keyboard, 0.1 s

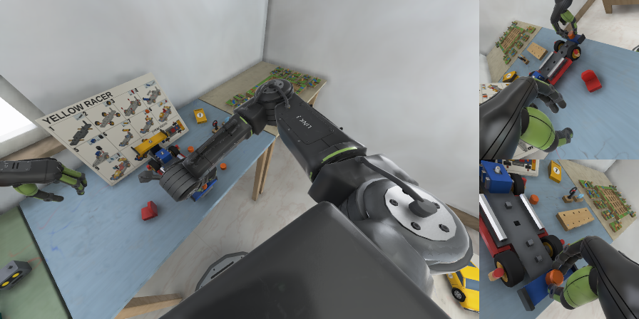R -131 498 284, -1 100 0, 12 0 99, 21, tips 15 29 124, 23 65 125, 6 65 125, -10 43 56, -22 41 51. L -467 404 202, -1 100 0, -84 -1 -54, 33, tips 16 -23 124, 24 -70 126, 6 -71 125, -10 -41 66, -21 -39 59. Base. Camera 583, 0 78 62, 100 0 0

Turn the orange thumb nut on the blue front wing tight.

R> x14 thumb -1 -7 2 index 0 3 1 middle 0 3 1 L> x1
